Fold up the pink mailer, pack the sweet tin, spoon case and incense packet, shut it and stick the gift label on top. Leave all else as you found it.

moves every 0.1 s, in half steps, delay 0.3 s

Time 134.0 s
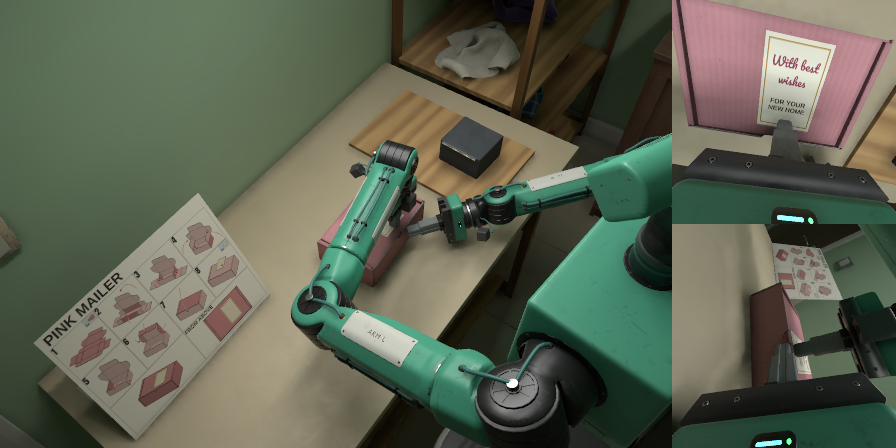C552 R523794470403517481480403514000e666765490 L515792475500600500557500582000e479743389

L424464552501500498500
L420484554e512464531
L432510543e515476526
L454524528
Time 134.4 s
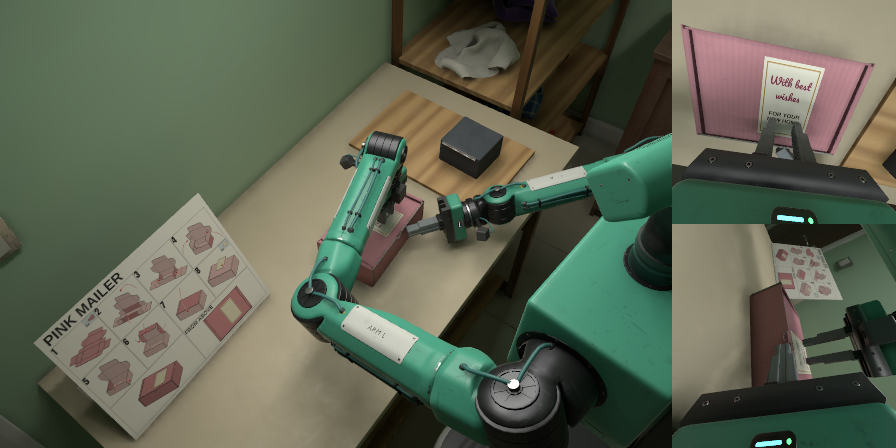C552 R522794470403517481480403514000e665765490 L509788480500600499557501582034e479740391

L478522513
L492508502
hold
L499498497
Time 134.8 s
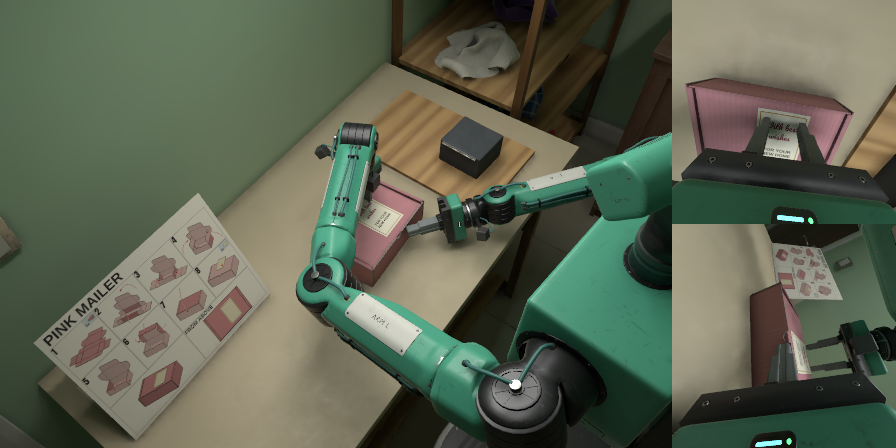C552 R522794470403517481480403514000e666765490 L496791489501600499557500582040e482736396

hold
L499502497
L503506495
L519510484
L539510470
L551508463
